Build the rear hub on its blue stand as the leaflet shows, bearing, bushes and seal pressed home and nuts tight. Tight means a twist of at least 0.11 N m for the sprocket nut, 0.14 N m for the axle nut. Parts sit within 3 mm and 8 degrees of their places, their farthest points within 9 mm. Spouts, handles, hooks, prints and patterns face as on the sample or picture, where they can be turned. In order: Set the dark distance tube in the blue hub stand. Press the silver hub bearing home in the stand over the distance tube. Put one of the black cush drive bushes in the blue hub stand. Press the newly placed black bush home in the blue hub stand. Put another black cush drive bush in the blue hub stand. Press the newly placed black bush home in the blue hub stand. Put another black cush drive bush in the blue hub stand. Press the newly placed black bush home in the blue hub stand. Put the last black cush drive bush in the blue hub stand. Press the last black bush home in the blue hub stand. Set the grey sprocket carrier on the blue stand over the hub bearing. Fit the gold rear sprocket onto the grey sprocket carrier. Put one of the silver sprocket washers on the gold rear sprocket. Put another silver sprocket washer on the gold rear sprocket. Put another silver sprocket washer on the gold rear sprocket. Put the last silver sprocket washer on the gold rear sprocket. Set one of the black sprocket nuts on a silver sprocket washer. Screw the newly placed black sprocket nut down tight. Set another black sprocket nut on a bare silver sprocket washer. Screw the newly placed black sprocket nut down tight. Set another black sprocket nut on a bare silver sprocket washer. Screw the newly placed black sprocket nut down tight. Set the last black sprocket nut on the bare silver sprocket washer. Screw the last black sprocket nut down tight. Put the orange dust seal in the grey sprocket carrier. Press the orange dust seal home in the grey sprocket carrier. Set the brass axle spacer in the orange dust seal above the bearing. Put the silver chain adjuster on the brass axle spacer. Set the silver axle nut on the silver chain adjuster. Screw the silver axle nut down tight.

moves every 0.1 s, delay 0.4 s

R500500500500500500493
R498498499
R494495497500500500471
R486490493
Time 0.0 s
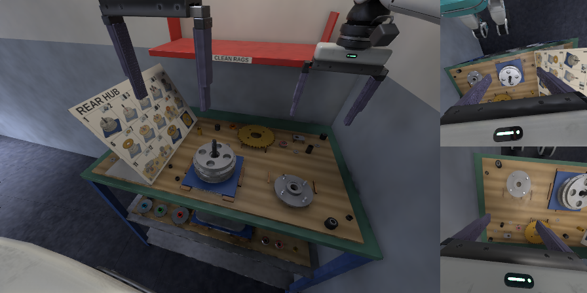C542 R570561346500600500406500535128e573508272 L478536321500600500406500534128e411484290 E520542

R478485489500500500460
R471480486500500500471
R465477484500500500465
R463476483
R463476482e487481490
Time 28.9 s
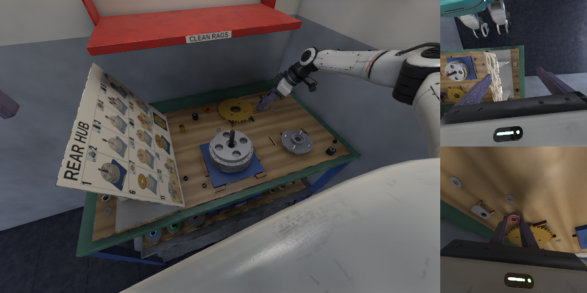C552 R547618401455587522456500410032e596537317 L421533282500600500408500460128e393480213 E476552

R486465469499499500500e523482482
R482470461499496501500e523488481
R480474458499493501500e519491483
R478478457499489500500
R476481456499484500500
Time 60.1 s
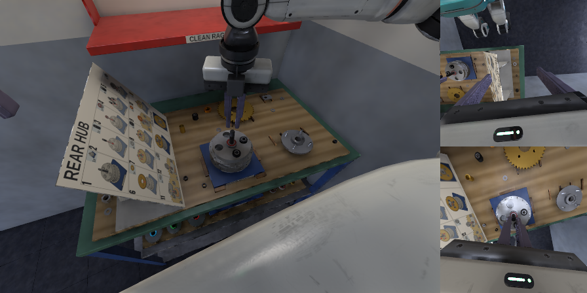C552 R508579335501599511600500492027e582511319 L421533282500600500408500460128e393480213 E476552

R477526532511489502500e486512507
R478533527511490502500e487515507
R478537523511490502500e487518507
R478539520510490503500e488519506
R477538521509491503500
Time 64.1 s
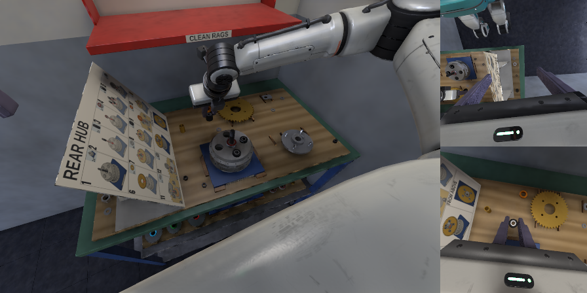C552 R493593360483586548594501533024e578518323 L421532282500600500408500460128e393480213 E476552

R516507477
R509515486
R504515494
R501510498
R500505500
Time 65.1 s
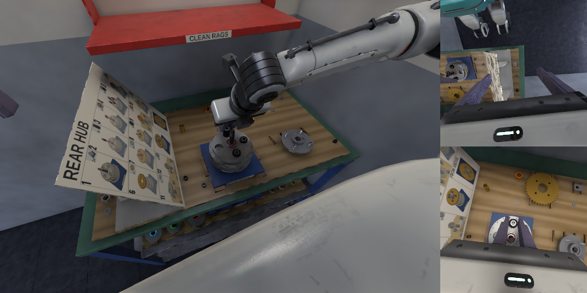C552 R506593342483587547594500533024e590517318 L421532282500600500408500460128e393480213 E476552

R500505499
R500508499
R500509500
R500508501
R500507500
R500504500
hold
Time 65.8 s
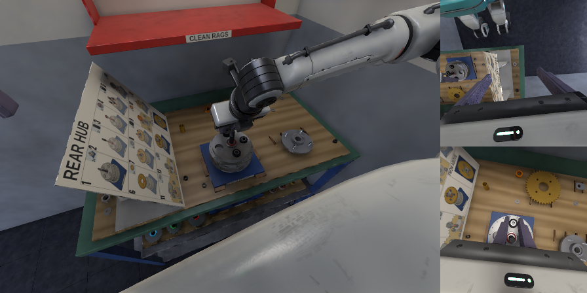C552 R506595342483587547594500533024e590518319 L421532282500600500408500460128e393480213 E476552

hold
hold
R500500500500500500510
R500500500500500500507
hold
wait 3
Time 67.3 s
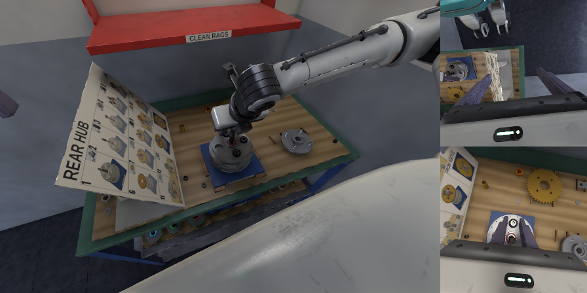C552 R506596342484588545594500533031e589518319 L421532282500600500408500460128e393480213 E476552

R500501497481500494500
R500501497487500496481
R500501498494500498500
hold
R500500500500500500500
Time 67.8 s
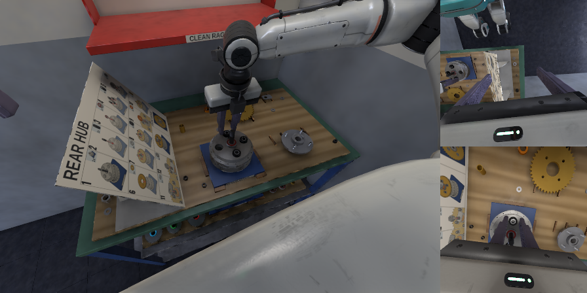C552 R507596341497600509595500532031e581516322 L421532282500600500408500460128e393480213 E476552

hold
hold
hold
R501503500
R501507500
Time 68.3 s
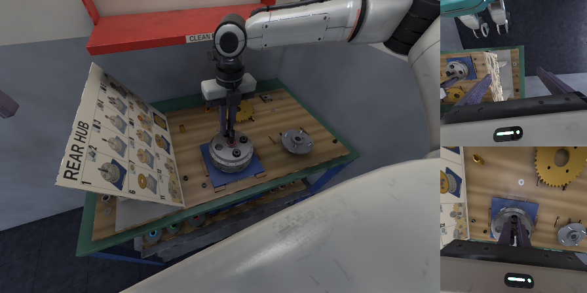C552 R506596340500600500595500533012e579517322 L421532282500600500408500460128e393480213 E476552

R500510501
R500511501
R500515501
R500518501
hold
hold
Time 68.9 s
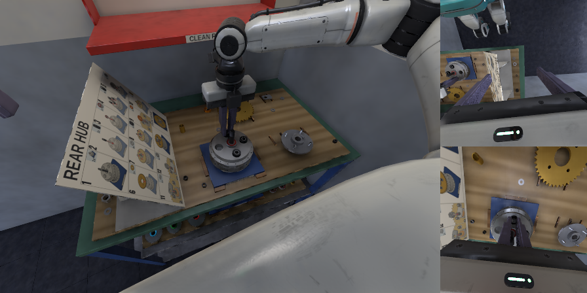C552 R507597340500600500595500533012e579518323 L421532282500600500408500460128e393480214 E476552

hold
R500511501 L495497503500502500500
R501502501 L488495505501504500478
R505486501e506491496 L477499509502509501500
R513471502500502500500 L470506512503514502468
R528471503499504500500 L476520519505517501500
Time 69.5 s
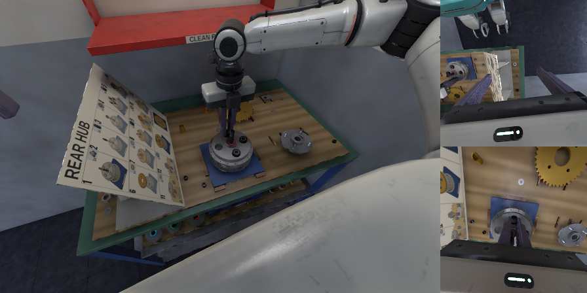C552 R507598341500600500595500533012e578518323 L420532282500600500408500460128e393481214 E476552

R543482505498506499500 L486533528505518501469
R551493506497507499500e540504483 L491540533505518501500e492514514
R553501506497508499500e539507481 L492540533505517501491
R553509505498507499500e537512480 L492540531506517501500
R552514506498507499500e534514479 L492540531506517500490
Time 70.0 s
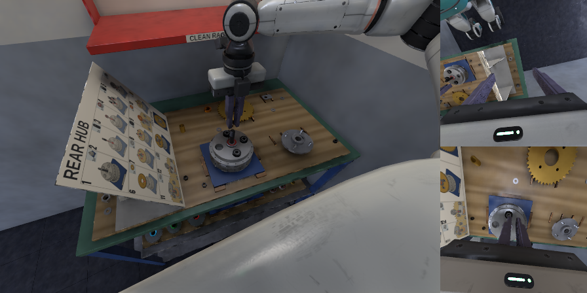C552 R516587341500600499596500529012e590515318 L409537289500600507401501483088e387488216 E476552

R551517506497507499500 L492540531506517499500
R550517506497507499500 L492540532506517499491
R549516505498507499500 L491540532505517499500
R545515505498507499500 L492540532505518499490
R538513504498506499500 L492540532505518498500e499525521
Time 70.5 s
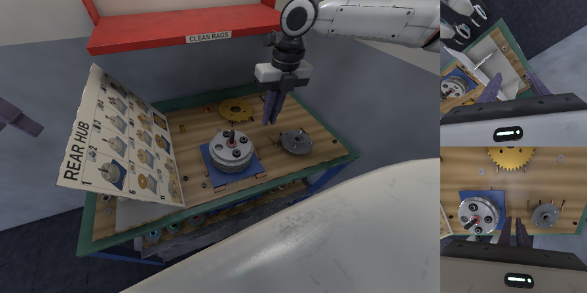C552 R542590344500600495599501516012e606520309 L405558305502599514401500514068e384495222 E476552

R530510503499504499500 L491540532505517498500e502524523
R520507503500502499500 L492540533505516498500e505527526
R511505502500501500500 L493539534505514498490e508531529
R504502501500501500500 L494536537503510498500e516531534
R501500500 L495533539502505499500e524530539
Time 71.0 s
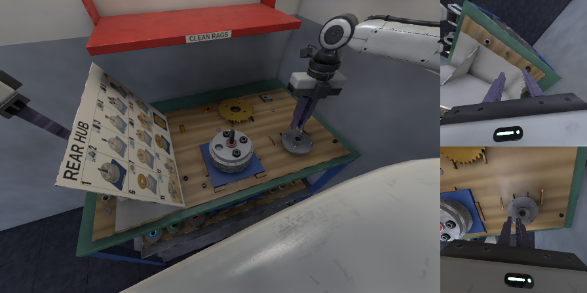C552 R569599346500599490600500502012e620529296 L399583324513597521413501549049e382512237 E476552

R500500500 L498531535502502500500e526529536
L499530528e527526530
Re499499501 L499527518
L500522509
L500516504
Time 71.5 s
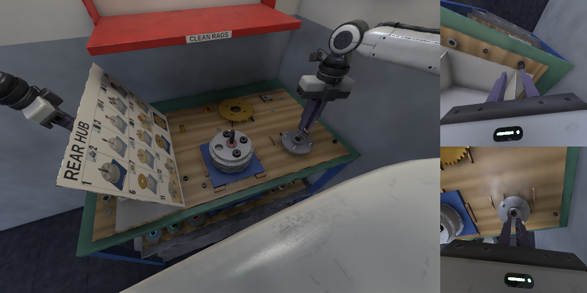C552 R574601347500599490600500500012e621530295 L396601342520595523424501565039e390526253 E476552

L500511501
L500505501500500500500
hold
hold
hold
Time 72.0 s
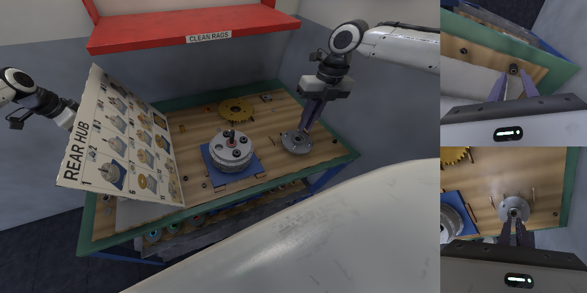C552 R574601347500599490600500500012e621530295 L396616350520595523425500566039e399537263 E476552

L500500500
hold
hold
L500500500500500500462
hold
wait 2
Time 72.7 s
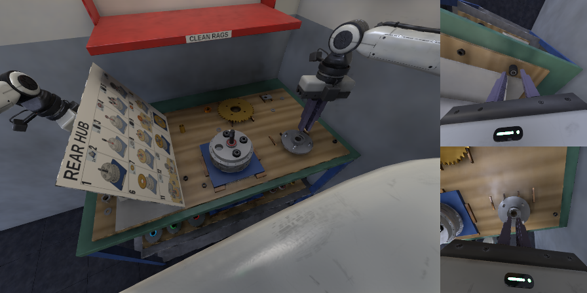C552 R574601347500599490600500500012e621530295 L396617350520595523425500566039e400538263 E476552

hold
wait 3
L500494500
L500485500
L500473499
L500463496
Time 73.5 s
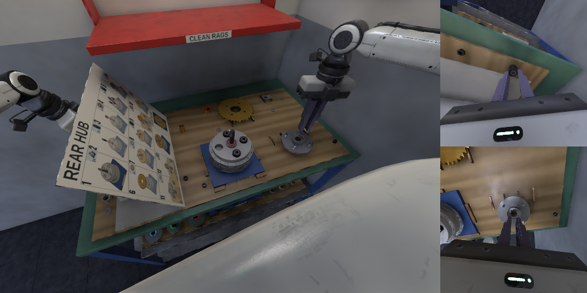C552 R574601347500599490600500500012e621530295 L396617350520595523425500566024e400538263 E476552

L500456491
L501453486
L501452483e486469480
L502451481e489469481
L502451481e491473481
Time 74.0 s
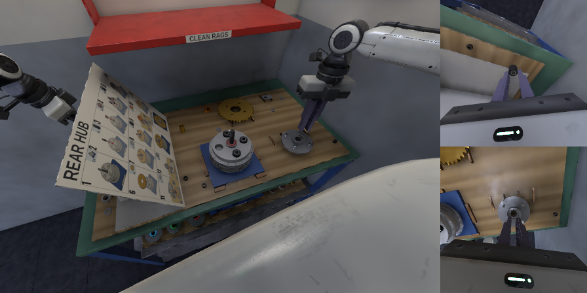C552 R574601347500599490600500500012e621530295 L396600348520595524425499566024e395528259 E476552

L501452481e494475482
L501452481
L503452481
L509452483
L516454486
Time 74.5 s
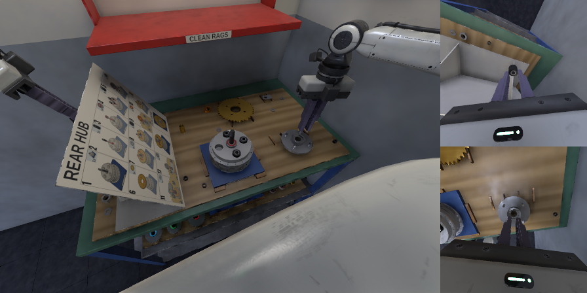C552 R574601347500599490600500500012e621530295 L396576339520595524425499566024e389515249 E476552

L527460490e508478495
L538467495e512478499
L545477500e514483504
L549485503e515487507
L551493504e515490509
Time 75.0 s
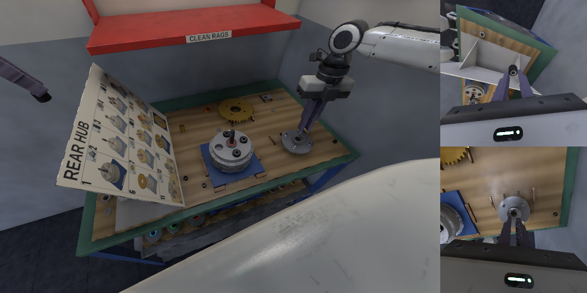C552 R574601347500599490600500500012e621530295 L402549330520595524424500566024e389503241 E476552

L552500504e514492510
L551509503e513494510
L550516501e511497509
L547522500e510500510
L544527499e510501511
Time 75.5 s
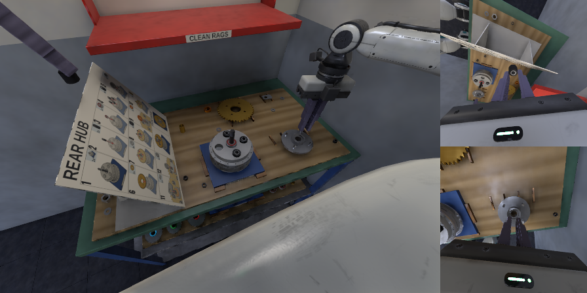C552 R574601347500599490600500500012e621530295 L431540331520595523424500566024e398493244 E476552

L542530498e511502512
L542531498e513502513
L542531498e515503515
L542530498e518503516
L542530498e521504517
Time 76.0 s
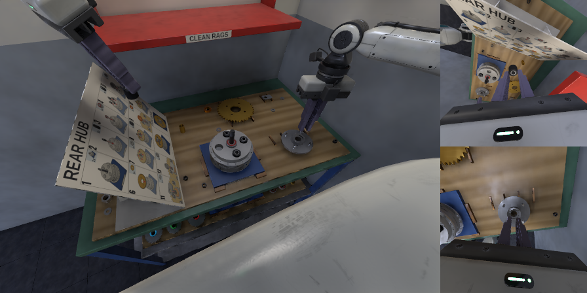C552 R574601347500599490600500500012e621530295 L457553330520595523425500566024e405492250 E476552

L541531498e523505517
L542531498e525506518
L541530498e527507518
L539529498e528508516
L534529499e526509514
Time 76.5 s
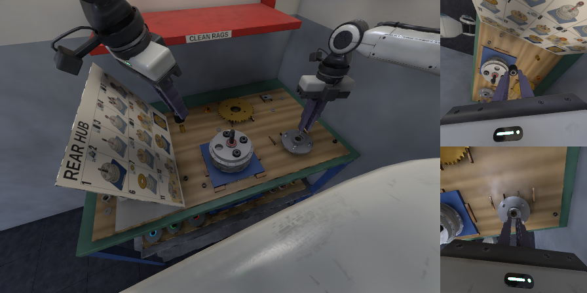C552 R574601347500599490600500500012e621530295 L480571329520595523425500566024e416494260 E476552

L524527499
L513524499
L505518500
L501511500
L500505500
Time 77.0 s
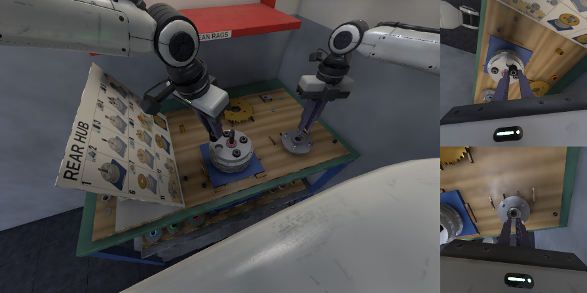C552 R574601347500599490600500500012e621530295 L500587328520595523425500566024e430499268 E476552

hold
hold
hold
hold
L499502500
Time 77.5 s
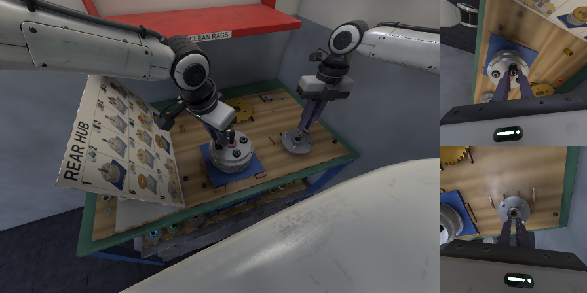C552 R574601347500599490600500500012e621530295 L501593328520595523425500566024e432502270 E476552

L499505500
L500508500
L500509500
L500509500
L500507500
L500504500
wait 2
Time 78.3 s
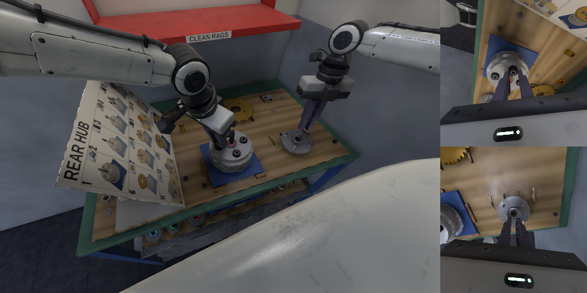C552 R574601347500599490600500500012e621530295 L501597328520595523425500566024e432504271 E476552

L500501500500500500510
L500501500500500500507e502497499
hold
hold
hold
hold
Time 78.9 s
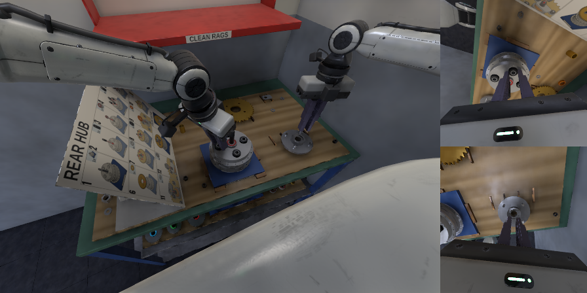C552 R574601347500599490600500500012e621530295 L501598328521595524425500566024e432504271 E476552

Le496505501
L500500499e488517504
Le483527506
Le484531506
L500500501e487531505
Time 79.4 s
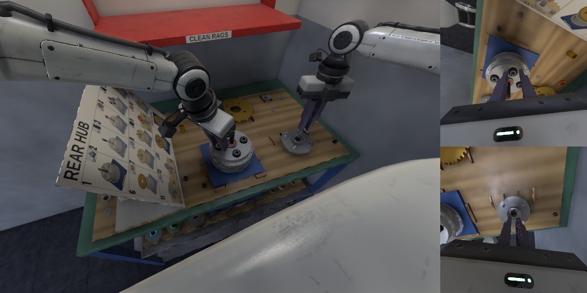C552 R574601347500599490600500500012e621530295 L501598328520595523425500566031e432504271 E476552

Le488534504
Le492535504
L500500500e494533502
L500495500499500501500e500520502
L500491500498500502500e505504502
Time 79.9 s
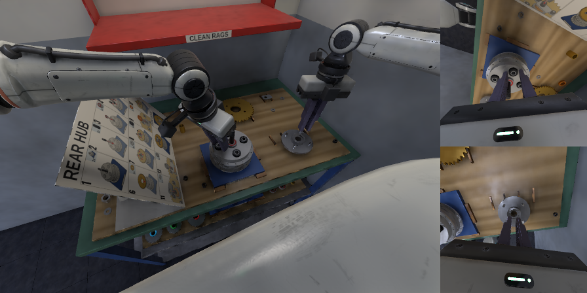C552 R574601347500599490600500500012e621530295 L501598328520595523425500566031e424521274 E476552

L499493499492500507500
L497499497485500513500
L499501496485500513500
L499501496489500510481
L498501498494500506500
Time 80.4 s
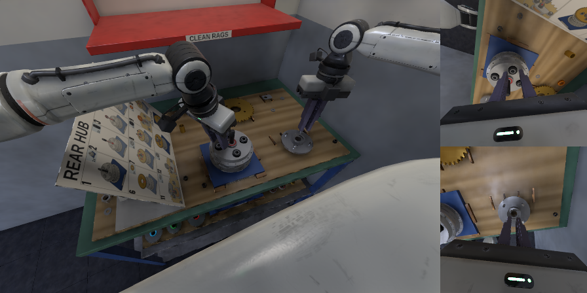C552 R574601347500599490600500500012e621530295 L501595328515597518424500566031e427529276 E476552

hold
hold
hold
L500502500
L500505500
